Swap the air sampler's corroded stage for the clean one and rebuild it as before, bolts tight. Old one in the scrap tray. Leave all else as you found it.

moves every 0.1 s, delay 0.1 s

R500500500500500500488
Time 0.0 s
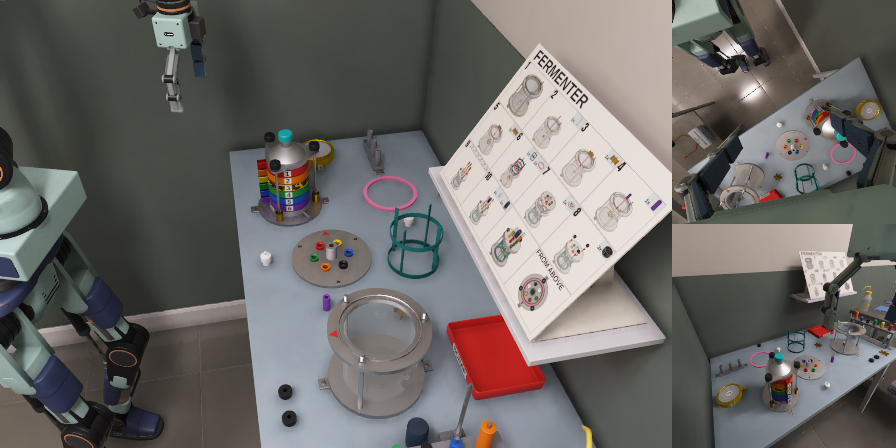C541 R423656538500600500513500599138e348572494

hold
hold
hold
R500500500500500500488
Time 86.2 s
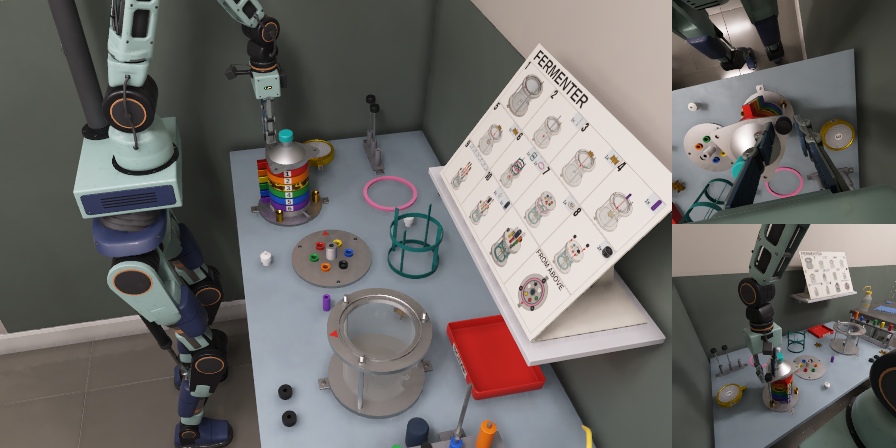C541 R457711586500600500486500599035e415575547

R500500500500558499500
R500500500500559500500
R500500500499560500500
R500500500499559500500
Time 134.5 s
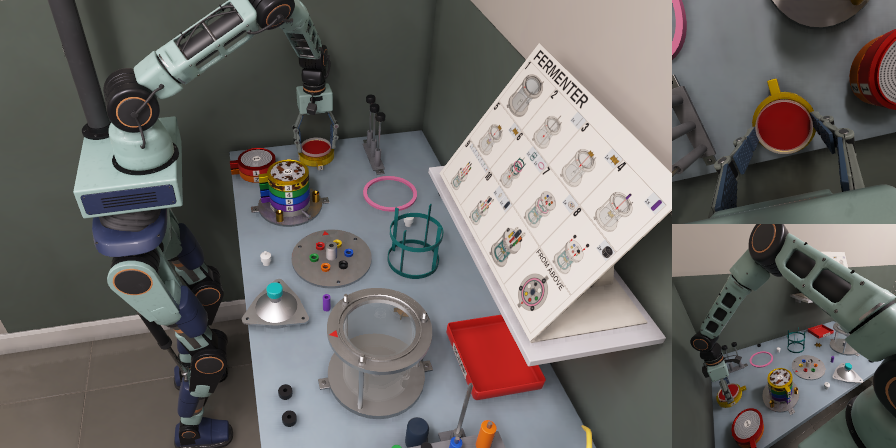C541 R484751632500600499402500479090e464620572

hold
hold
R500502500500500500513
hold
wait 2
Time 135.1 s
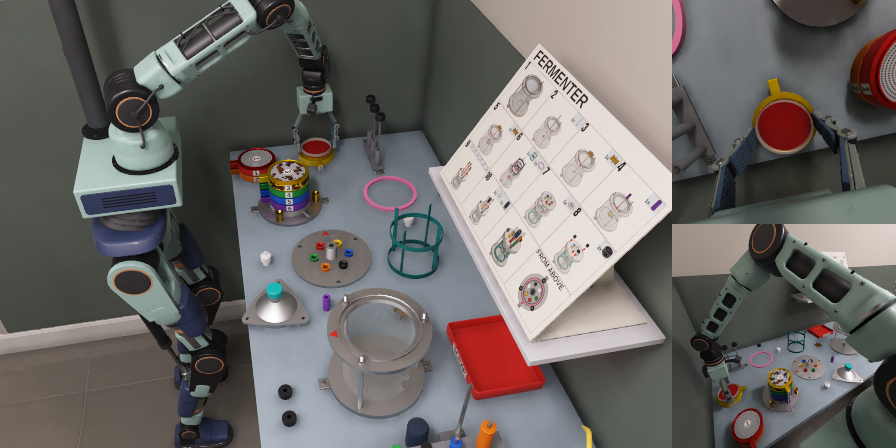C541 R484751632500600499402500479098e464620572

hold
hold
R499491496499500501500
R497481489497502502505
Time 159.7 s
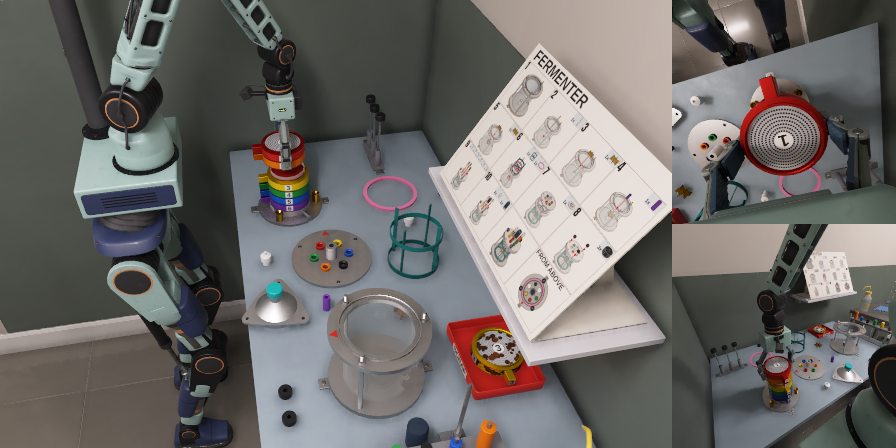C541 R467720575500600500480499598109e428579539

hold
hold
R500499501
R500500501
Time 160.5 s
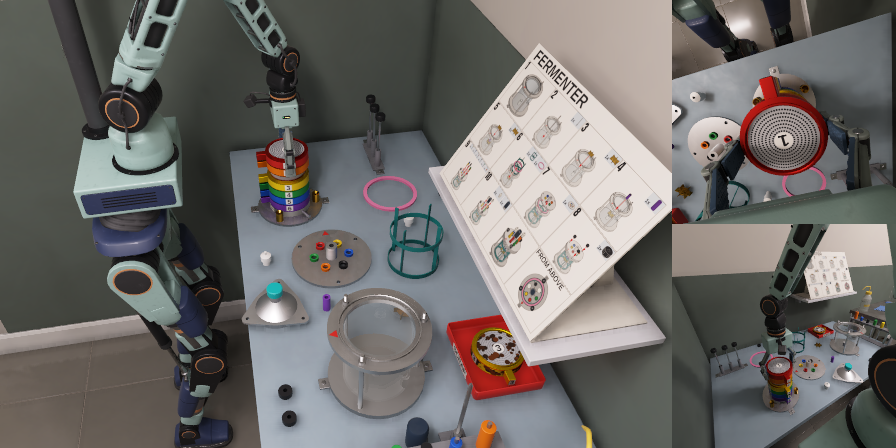C541 R469724573500600499480501598109e432581539

R500511499
R499508500
hold
hold
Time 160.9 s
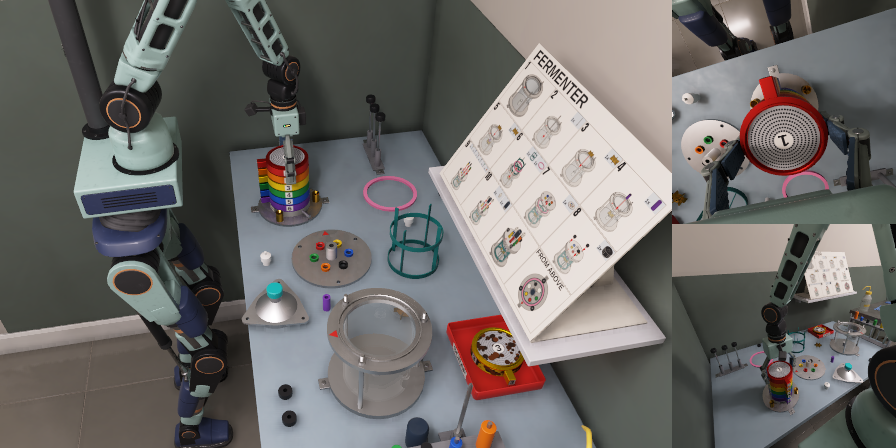C541 R468729573500600499480501598109e437584541

R500499500
hold
R500500500500500500514
hold
hold
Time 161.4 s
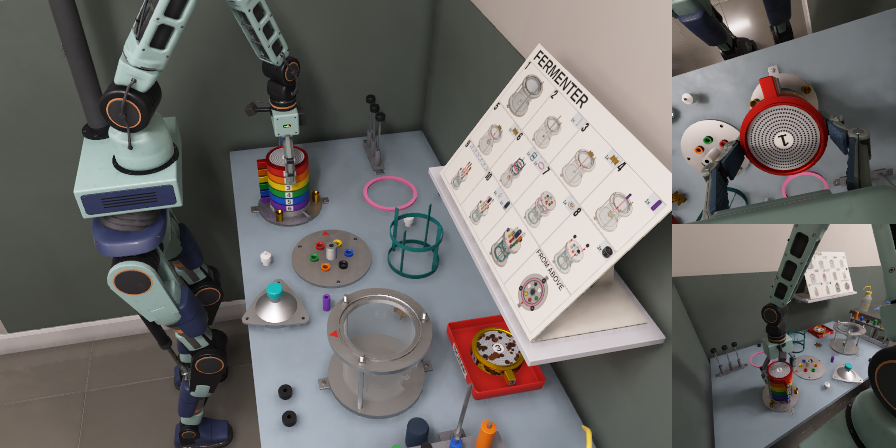C541 R468729573500600500480501598112e437584541

hold
hold
hold
R500489500
R500477500e482490489
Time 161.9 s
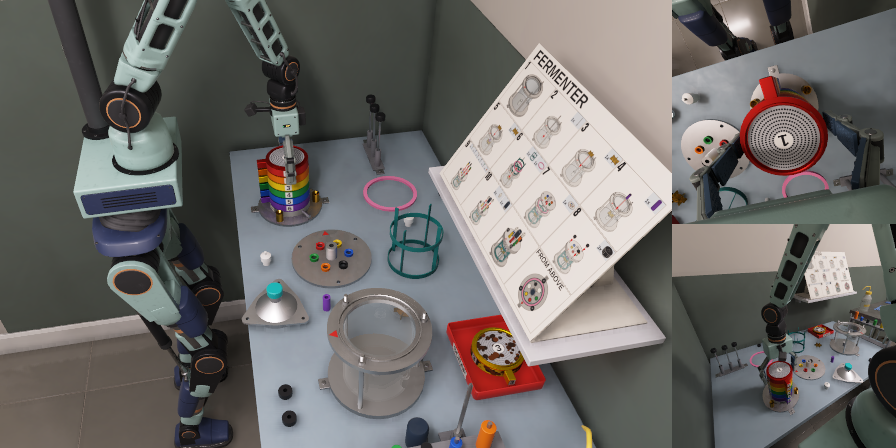C541 R468729573500600499480501598123e437584541

R499468497
R498466493
R498474492
R498486487
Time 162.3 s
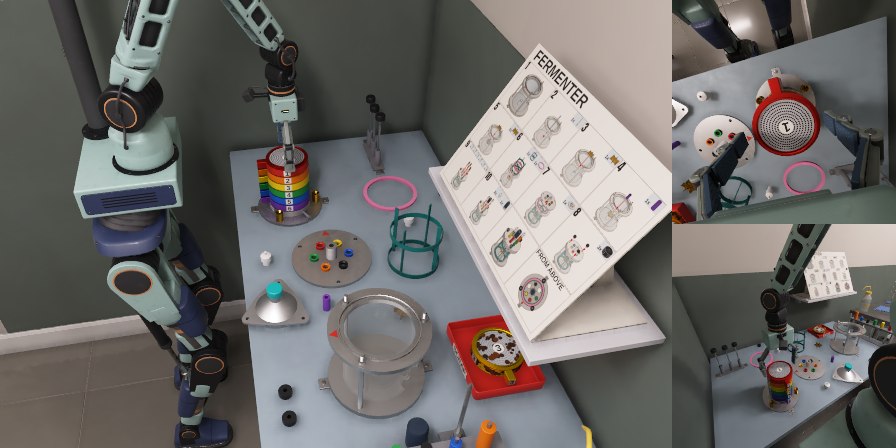C541 R468717572501600499480501598123e426578537

R500494471
R501498454
R502502444501500500500
R503504440
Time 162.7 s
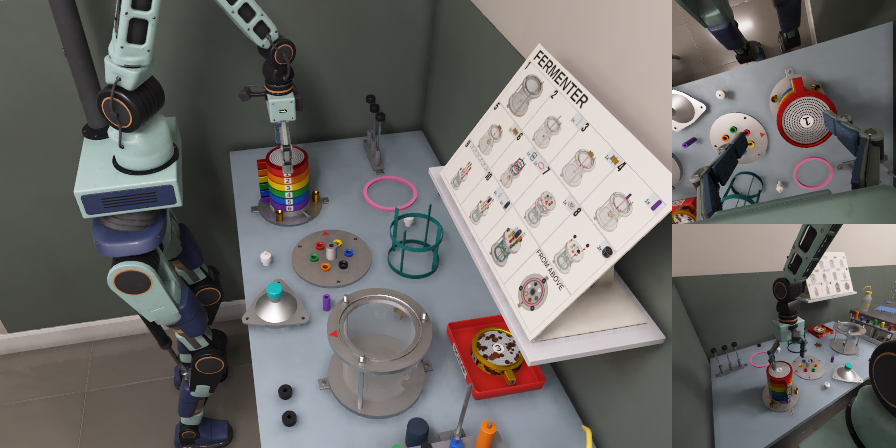C541 R468713560500600499480501598123e418575534

R503504439
R503505438499501500497
R502507438499503500500e502504476
R501509438499506500490e504506473
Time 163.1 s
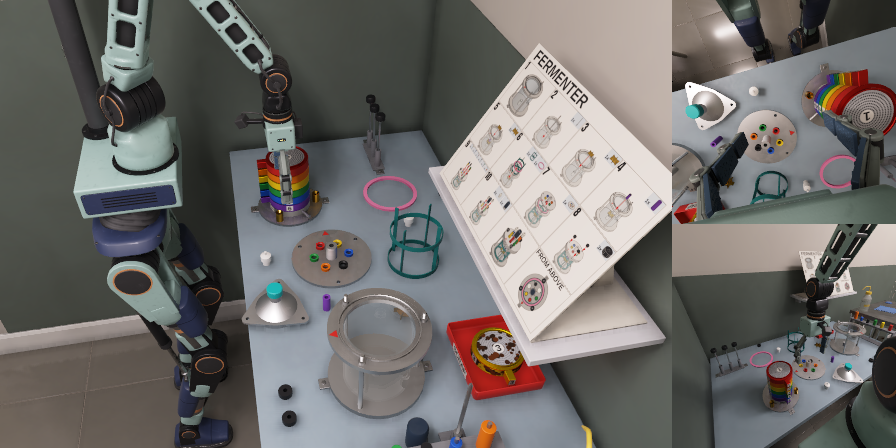C541 R470715533501600501480499598123e416575526

R500512440499511500500e506508474
R499515440499516500486e509511474
R498520441498522500500e513513472
R496524444498528500482e515516472
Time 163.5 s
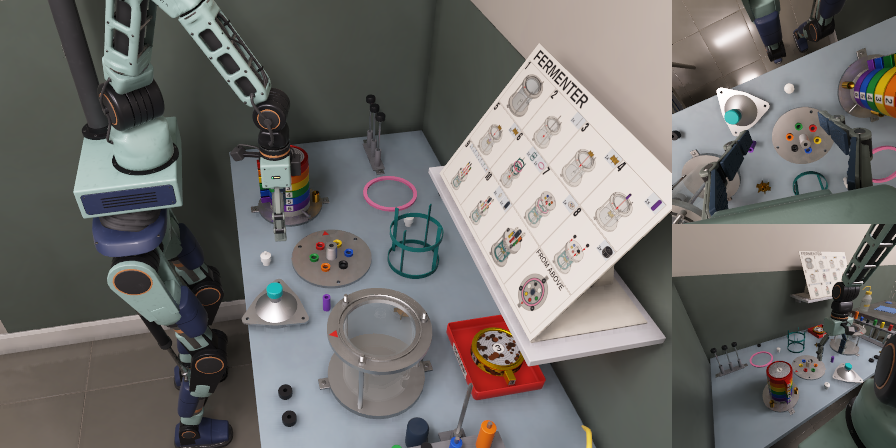C541 R470720507500600501496499600107e418579513

R495526450499530501500e516517475
R496523457499528500490e515517479
R497517469499521500500
R498511481499513500500
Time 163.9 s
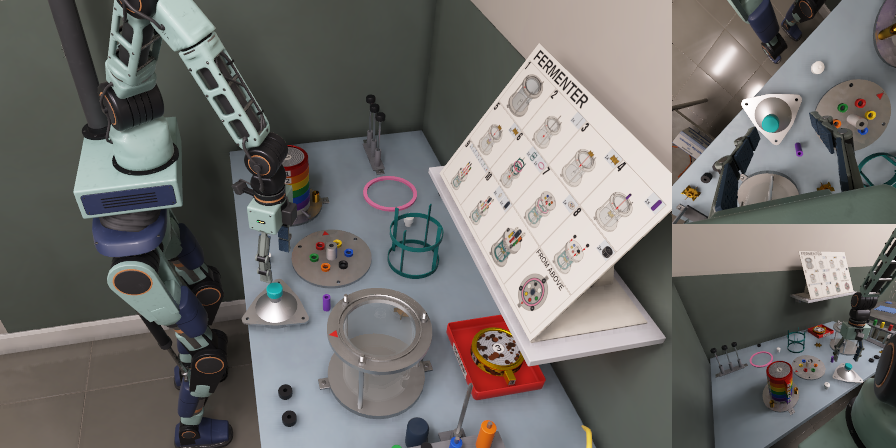C541 R468730485500600501537499593085e424586501

R499505492499506500500
hold
R500500500499500500500
hold
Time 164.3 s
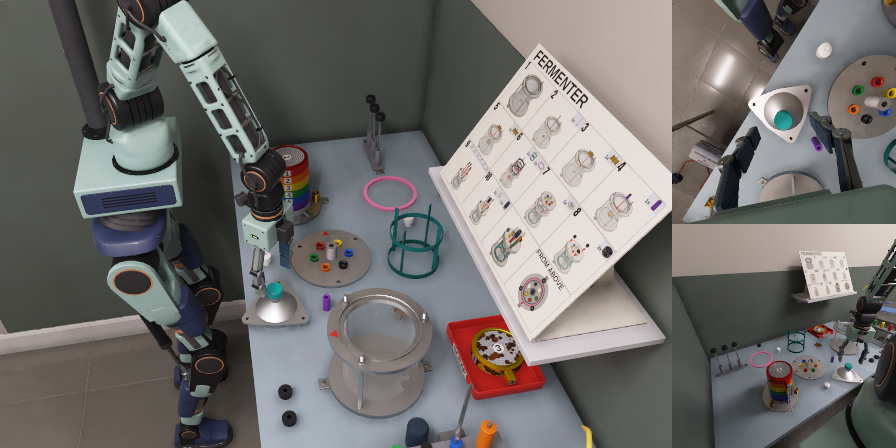C541 R467733480500600501548500588086e426588499

R501501500500500500485
R500506500
R500512500499500500466
R500517500
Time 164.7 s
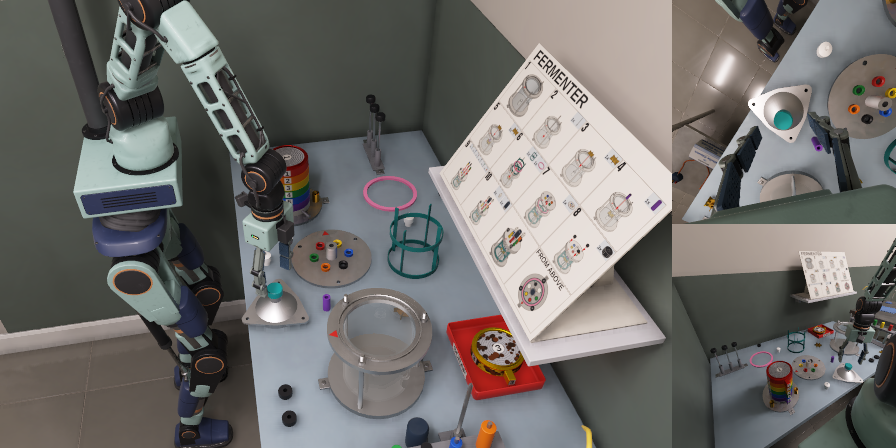C541 R467734480500600500548500588077e426589498

R500519500500500500485
R500518499500500500500
R500515499500500500460
R500508500499500500460
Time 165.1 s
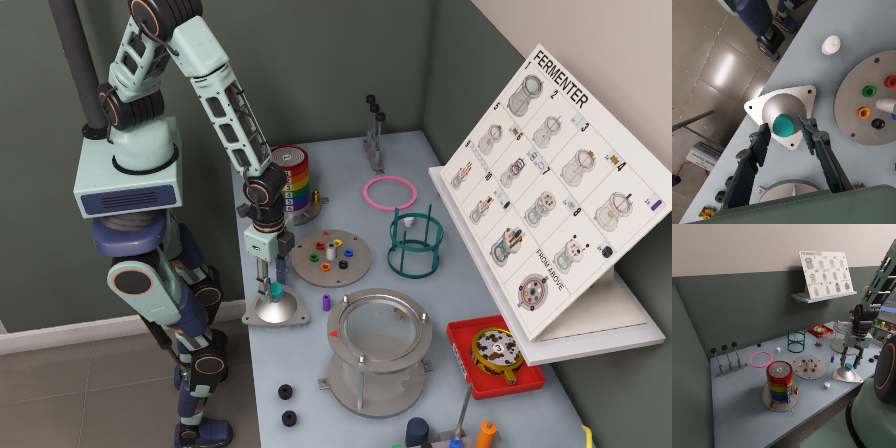C541 R467742479500600500548500588049e432594496

R499503500499500500460
R500500500500500500465
hold
hold
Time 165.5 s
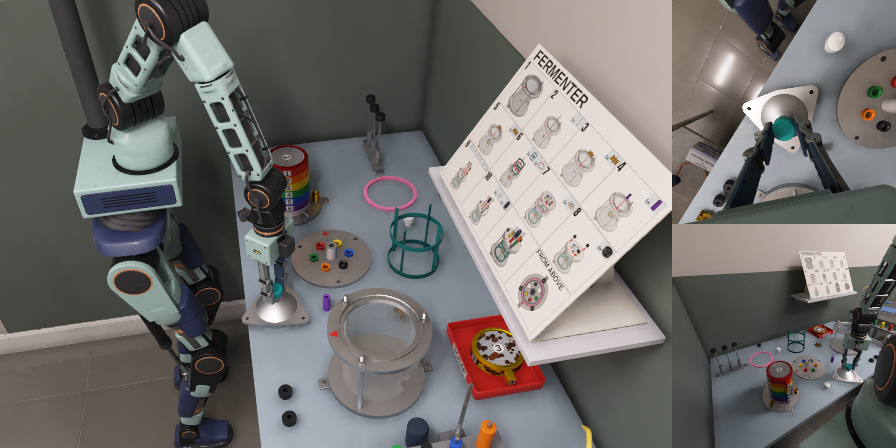C541 R467744480500600499548501588035e433595495

hold
hold
R500491501
R500482504500499500500
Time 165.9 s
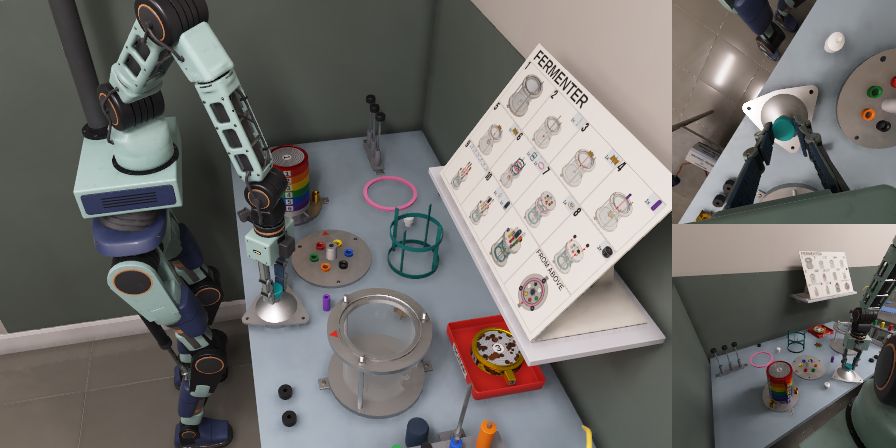C541 R467744480499600499548501588034e433595495

R500476515500495500500
R501473529500491500500
R501469541500487500500
R501467548500484500500
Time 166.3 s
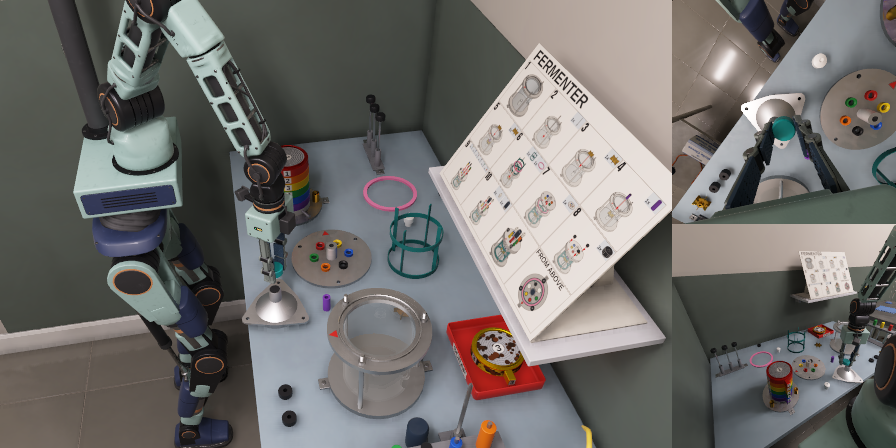C541 R468733488500600499540501592034e428588502

R501466551501483501500
R501467552501483501500
R502467551501483501500
R502466552501483501500
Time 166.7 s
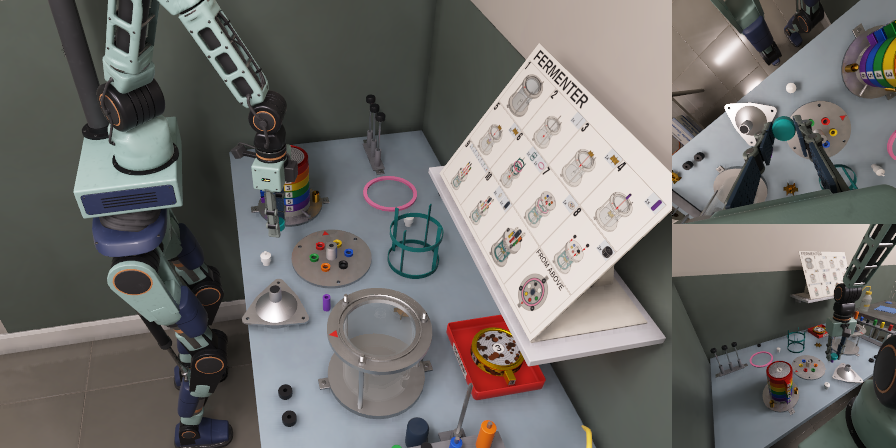C541 R468718510500600498515502599034e418578518

R502466552501483500500
R502467552501484500500
R501473546502488501500
R502479537502493501500
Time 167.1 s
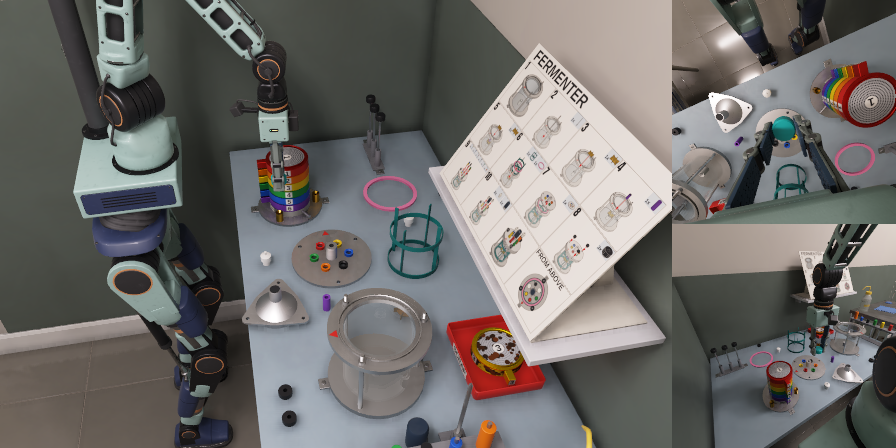C541 R468704532500600497491503600034e406572533

R502486526
R502491521501498500500
R502492530501497500500
R502490546500496500500
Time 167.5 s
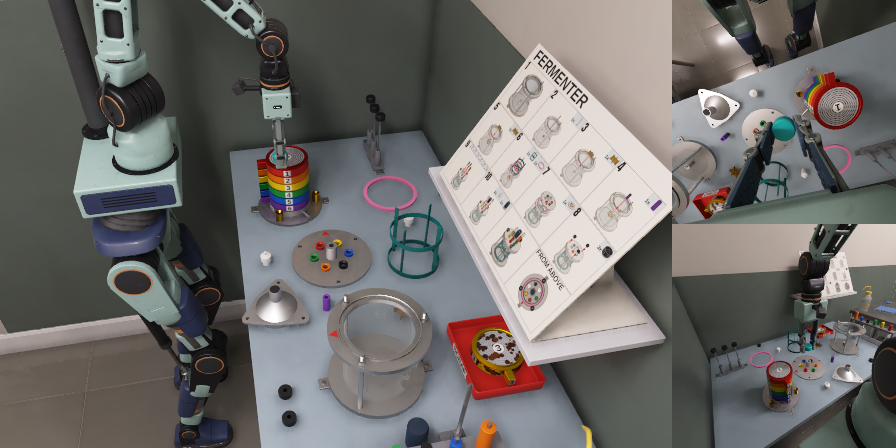C541 R468698544500600499485501599034e402572538

R501492556500497500500
R500497557501497500500
R500500545501498500500
R501500531501498500500e515503496
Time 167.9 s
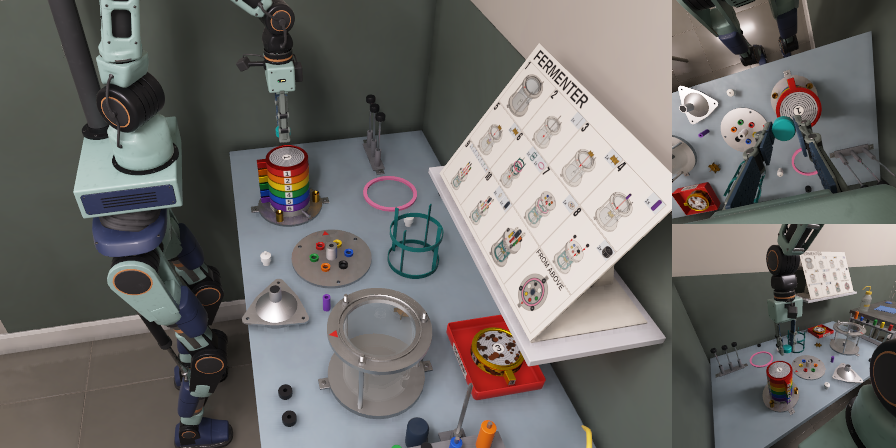C541 R468695567500600498480502598034e404572540

R500500516
hold
hold
hold
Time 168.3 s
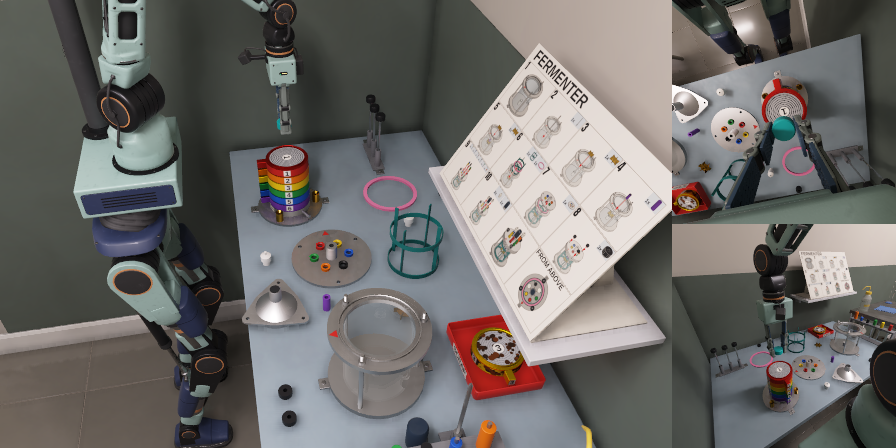C541 R468695573500600499479501598034e407572539

hold
hold
R507505499500497500500
R515510497500492500500
R528520493500486500500
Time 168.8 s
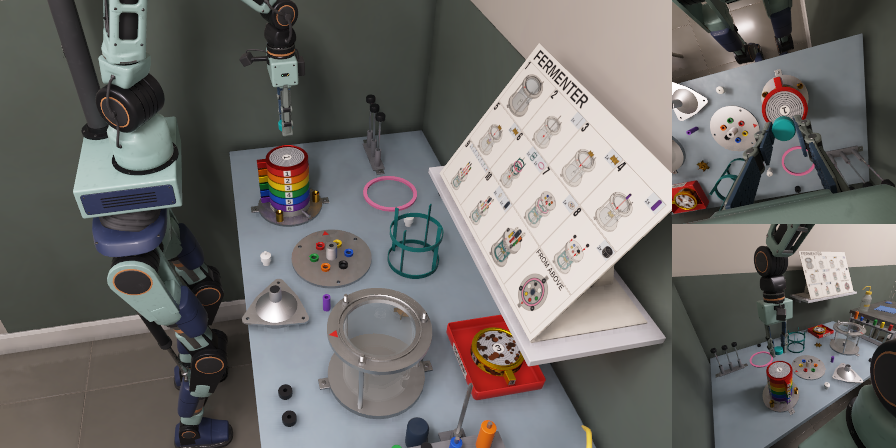C541 R470697573500600499476501597034e409573538

R537527491500482500500
R537529492500486500500
R532524494500493499500
R522517496
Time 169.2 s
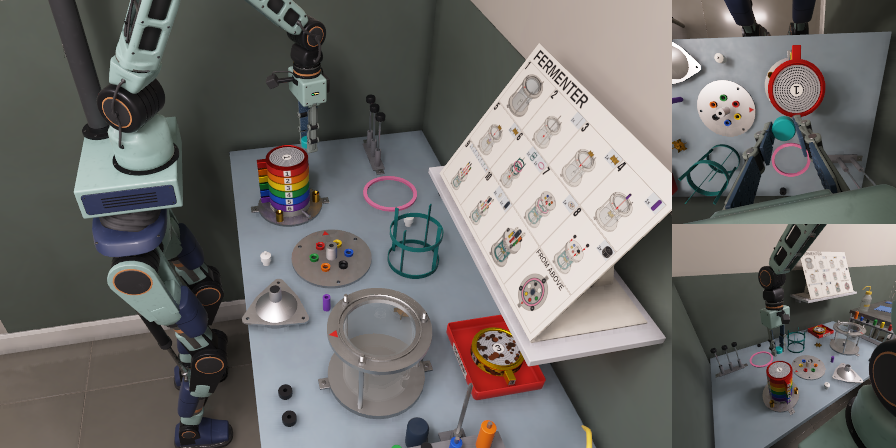C541 R485708570499600499456500590034e429580531

R517514497
R522525494500498499500
R529539490500495500500
R531550488500492500500
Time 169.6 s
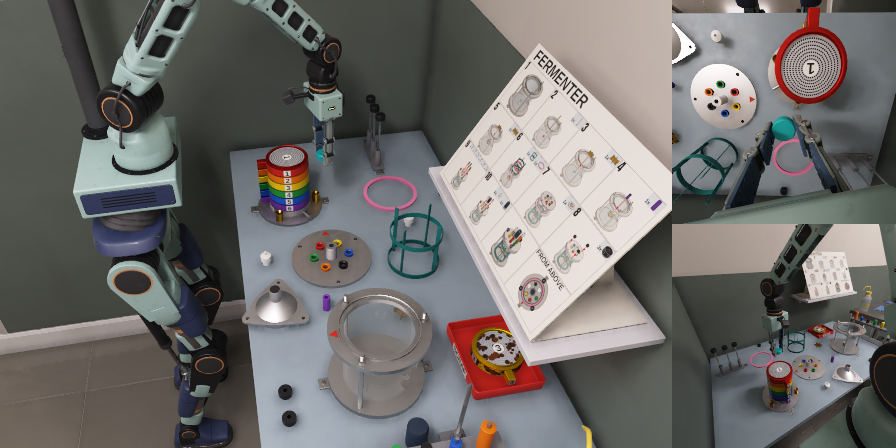C541 R494717567500600499454501589034e440586529

R528553487500491499500e540537493
R525553488500490499500e537539493
R524551487500490499500e533540495
R520540490500492499500
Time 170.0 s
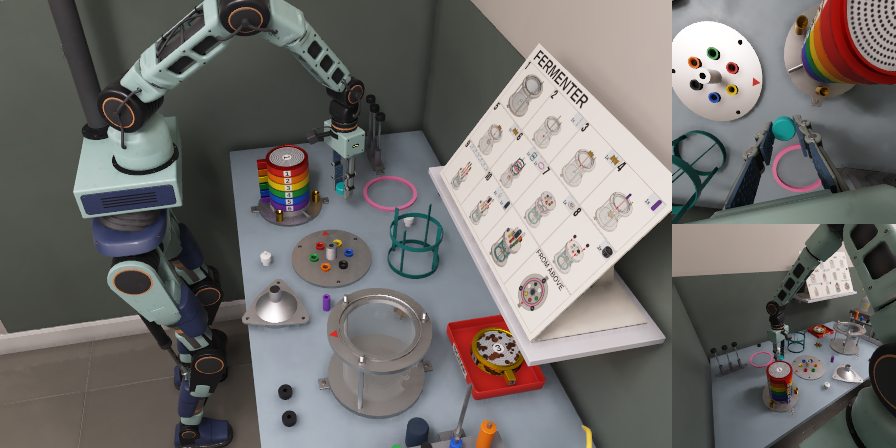C541 R506740562499600499442500581034e458603526

R513525494500494499500
R506511497
hold
hold
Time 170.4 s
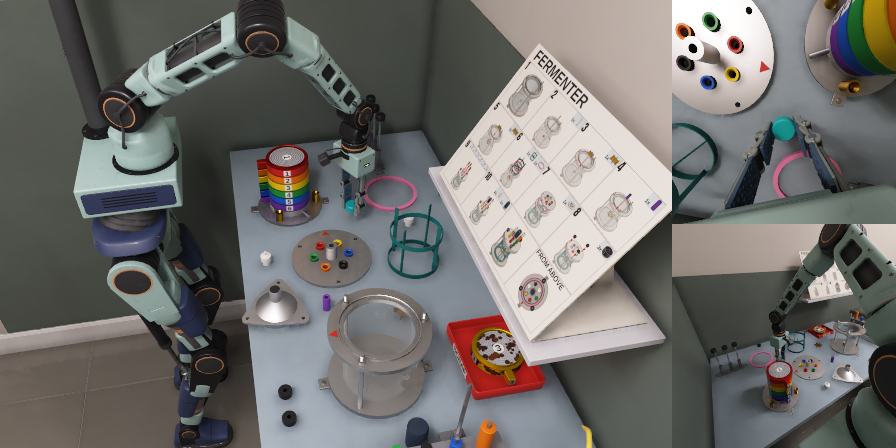C541 R511750560500600499436501577034e466613525

hold
R500507500
R500513500
R500514501
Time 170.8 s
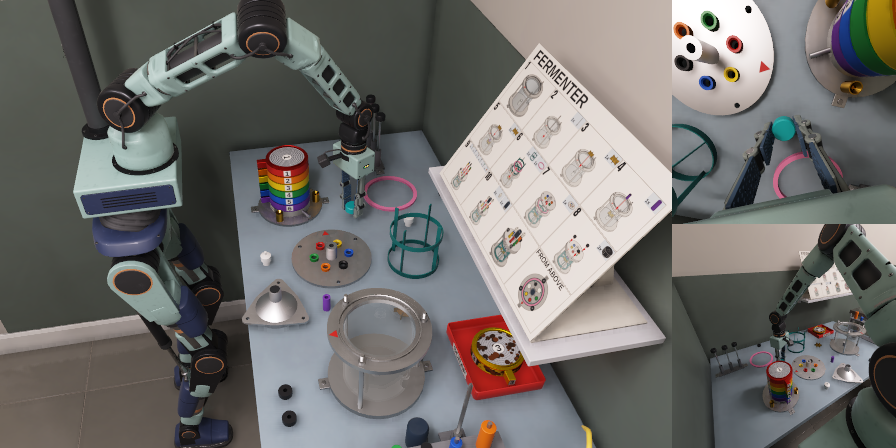C541 R511752560500600499436501577034e466614525

R500512501
R500510500
R500508500
hold
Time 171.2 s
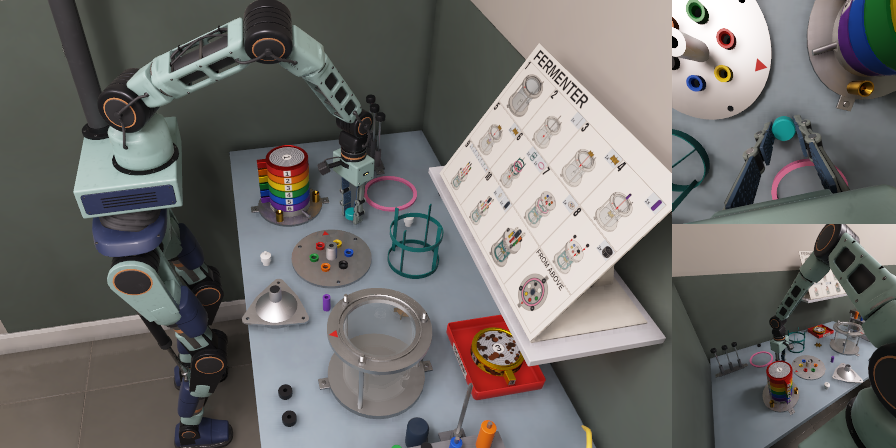C541 R511757560500600499436501577034e468617526

hold
R500502500500500500514
hold
hold
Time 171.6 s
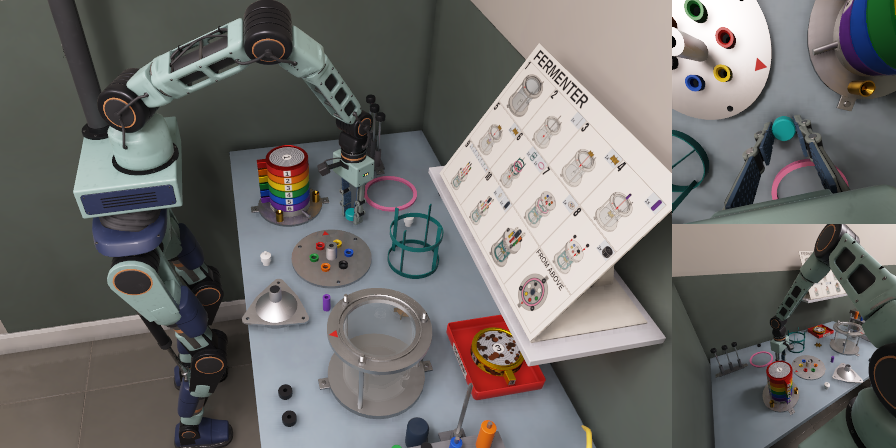C541 R511757560500600500436500577038e469618526

hold
hold
hold
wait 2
R500491500
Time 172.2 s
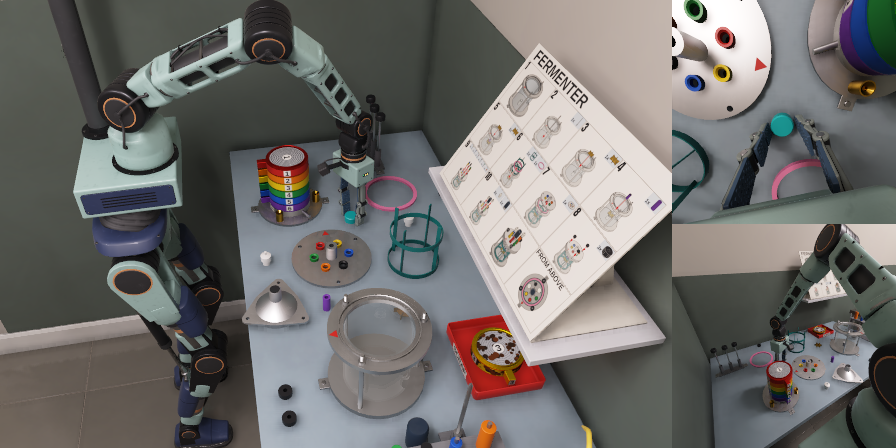C541 R511757560500600499436501577048e469618526

R498480497500503500503
R492472486500513500500
R485472472500522500506
R478476459500526500500
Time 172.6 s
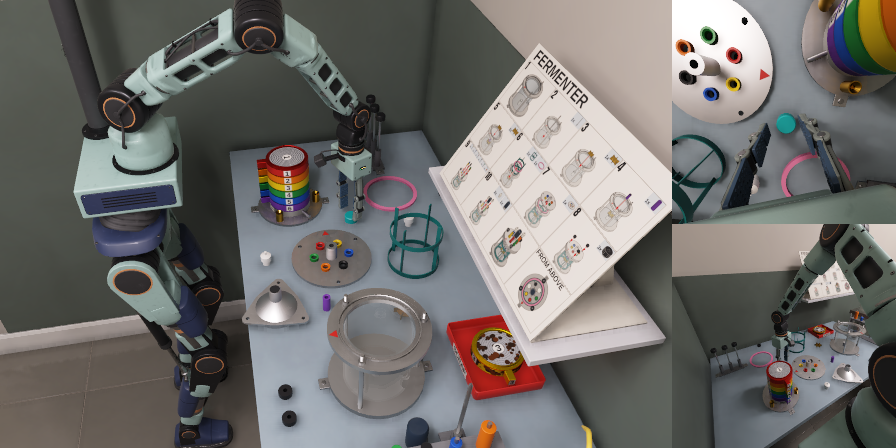C541 R509748556500600499447501585053e465612525

R472482451500527500503e472473478
R470485449500526500500
R470486448500525500500
R470486448500524501500
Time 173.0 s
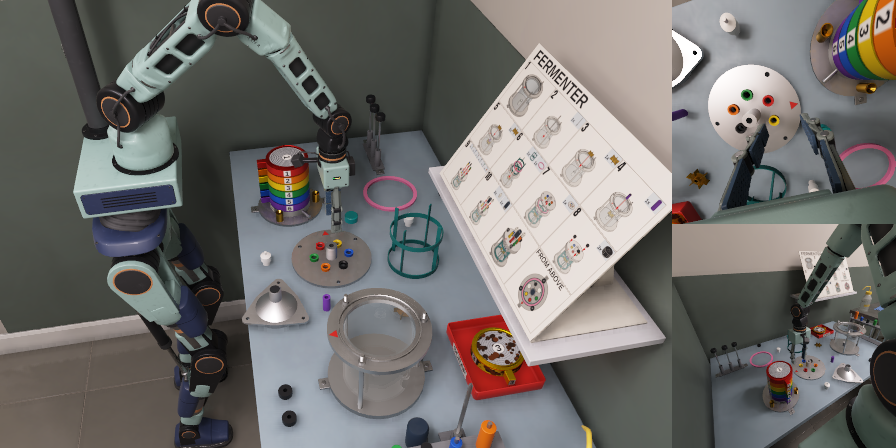C541 R497740535501600499484501599058e452599517

R470488449500523501504
R470490447500522500500
R470492448500520500500
R470494447500518501500
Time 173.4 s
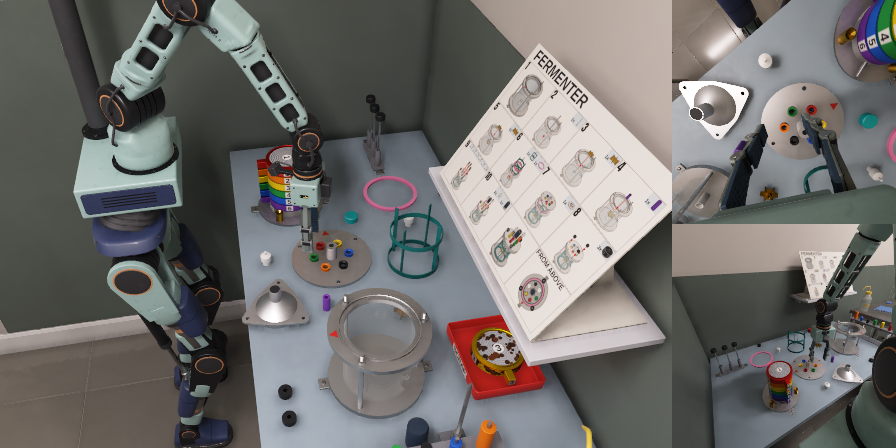C541 R484735512501600500518500598062e439591509

R470497447500517501504
R471499447500515500500
R473500450500513500500e478501478
R479500461500510501500e483502482
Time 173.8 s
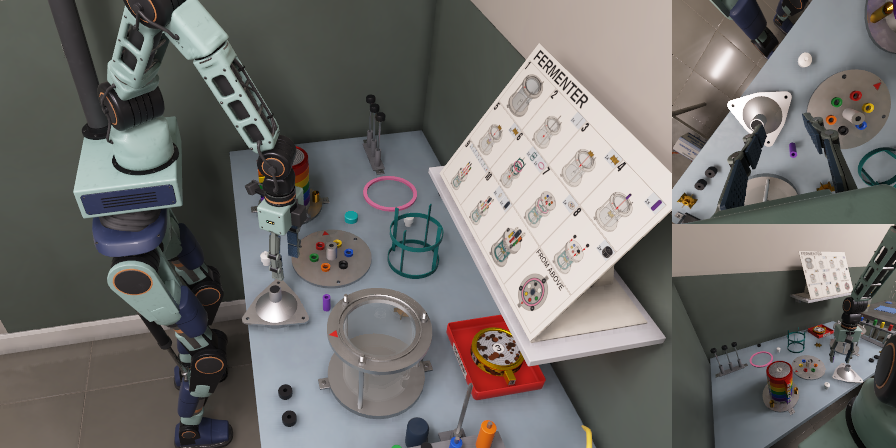C541 R472734488501600500541500591066e428589500

R486500476500506501500
R494500489
R498500496
R500500499499500500500
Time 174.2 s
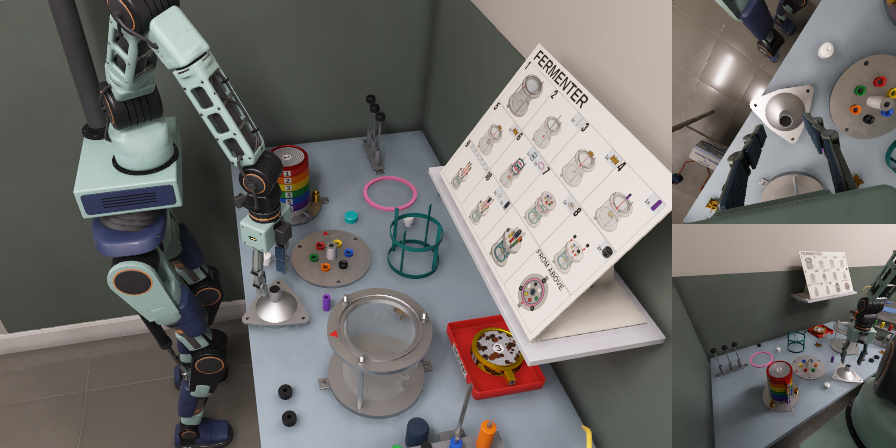C541 R466734479500600501548499588066e422589495

hold
hold
R502505502500500500480
R503511502499500500476
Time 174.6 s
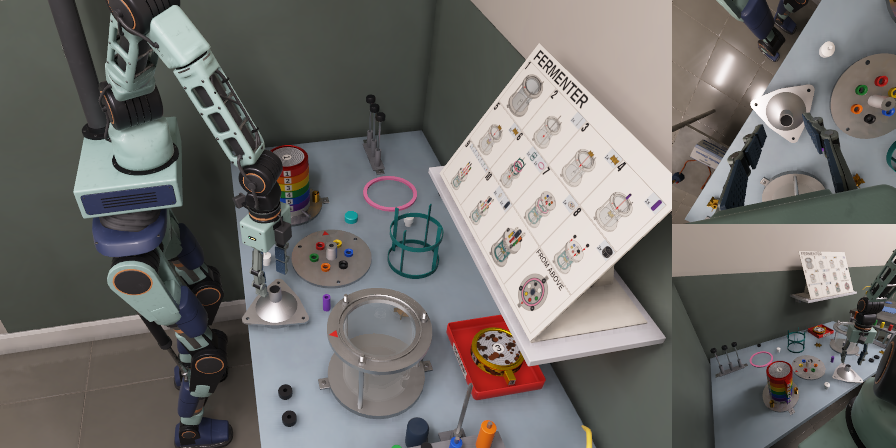C541 R467734479500600500548500587066e423589495

R503517501
R501521501
R500520500
R500517500500499500460
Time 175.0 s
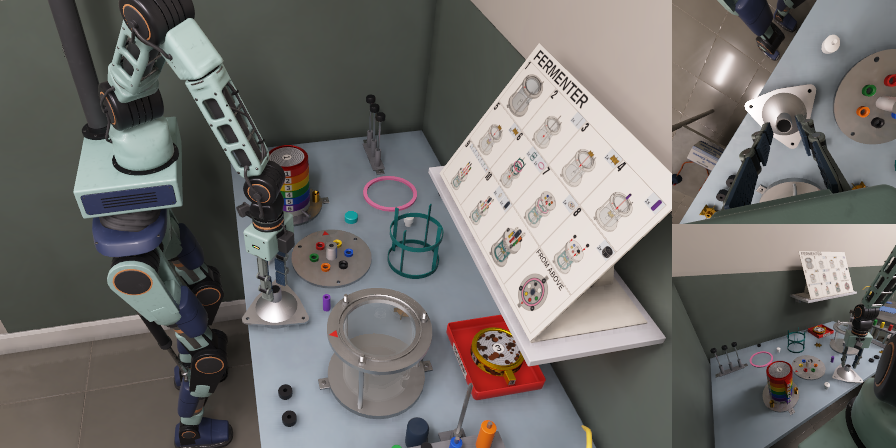C541 R467742480500600499549501587042e428593493

R500509500500499500460
R500503500500500500464
hold
hold
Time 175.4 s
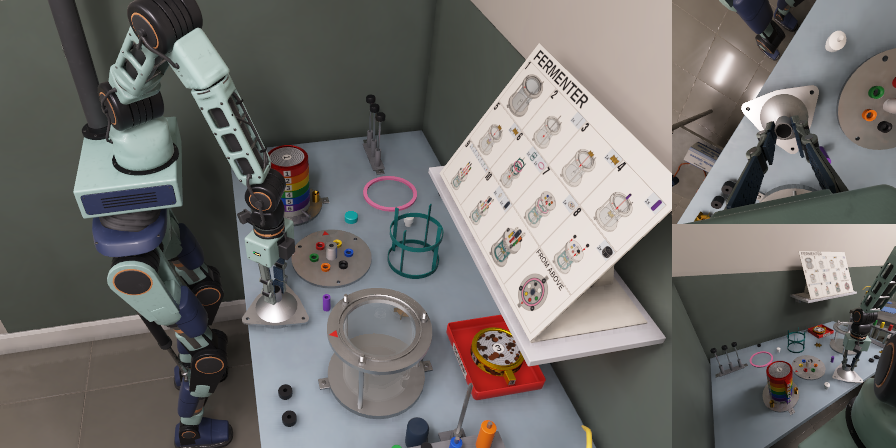C541 R467745480500600499548500588027e431596492

hold
hold
hold
R500492500
R500483503
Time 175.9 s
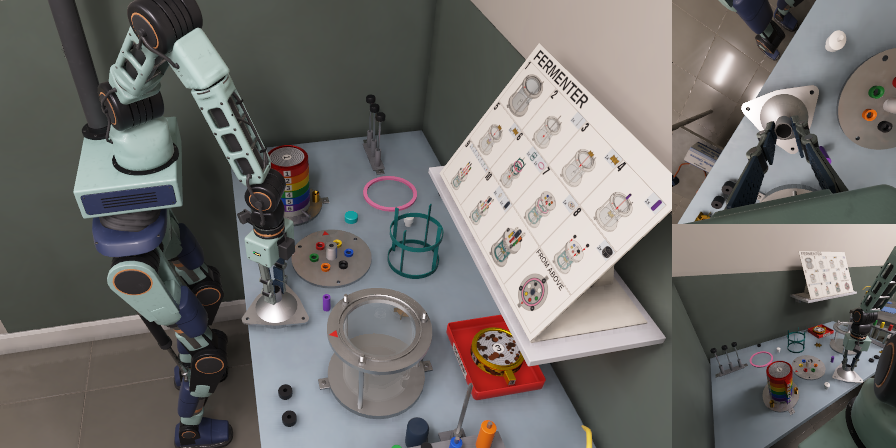C541 R467745480500600499548500588027e431596492

R501476514500497500500
R502473527500494500500
R503470538500491500500
R503467546500490500500
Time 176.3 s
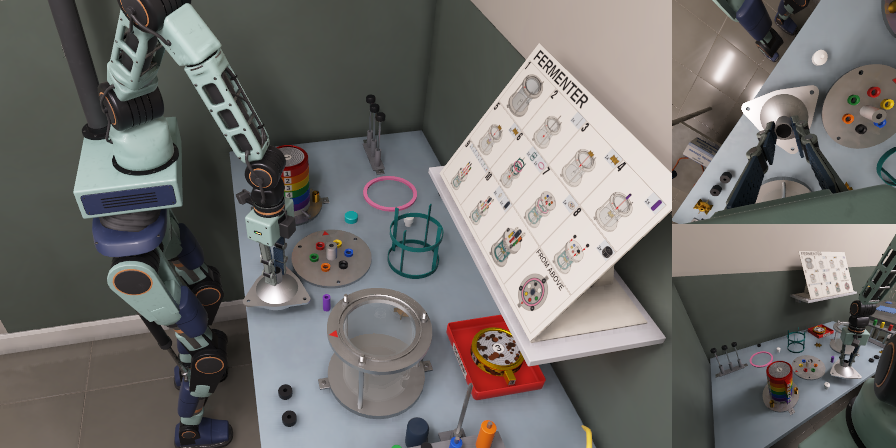C541 R468735487500600499543501590027e427589498

R503466549500489500500
R503467550501489501500e480481529
R503468549501489501500
R503468548501489500500
